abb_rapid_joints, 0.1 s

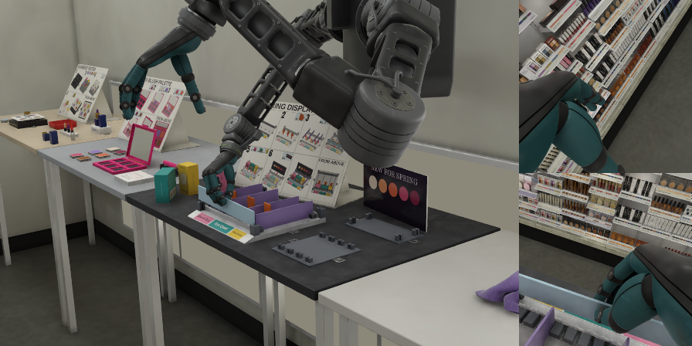R joints 24 84 -74 103 158 -19 -79, 352 -345 74, -12 37 -92, 86 51 10, 0, tips 15 38 124, 24 53 125, 6 52 125, -10 43 56. L joints 32 61 -11 132 58 -98 42, 460 301 433, 0 0 -100, -100 0 0, 96, tips 15 12 123, 21 -106 124, 4 -106 125, -12 -107 122. Torso joints 532. Base. Camera 398 1477 617, -8 -97 -25, -100 9 -4
T_ROB_R: MoveAbsJ [23.8,84.0,-74.2,103.4,157.9,-19.2,-78.9], vmax, fine, tool0;
T_ROB_R: g_MoveTo 0.0;
T_ROB_R: Set_thumb [14.9,38.2,123.6];
T_ROB_R: Set_index [23.7,53.1,124.9];
T_ROB_R: Set_middle [6.3,52.1,125.4];
T_ROB_R: Set_ring [-10.0,43.3,55.6];
T_ROB_L: MoveAbsJ [32.4,61.3,-11.5,132.3,58.1,-97.8,41.8], vmax, fine, tool0;
T_ROB_L: g_MoveTo 96.0;
T_ROB_L: Set_thumb [15.1,12.0,123.1];
T_ROB_L: Set_index [21.1,-105.7,124.2];
T_ROB_L: Set_middle [4.0,-106.2,125.3];
T_ROB_L: Set_ring [-12.5,-106.9,121.5];
Set_torso [531.6];
Set_base [0.0,0.0,0.0];

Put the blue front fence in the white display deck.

T_ROB_R: MoveAbsJ [23.8,83.8,-74.4,103.6,157.7,-18.9,-78.6], vmax, fine, tool0;
T_ROB_R: Set_thumb [15.1,50.2,119.5];
T_ROB_R: Set_index [22.5,47.7,122.9];
T_ROB_R: Set_middle [5.4,45.4,122.1];
T_ROB_R: Set_ring [-9.9,42.9,56.0];
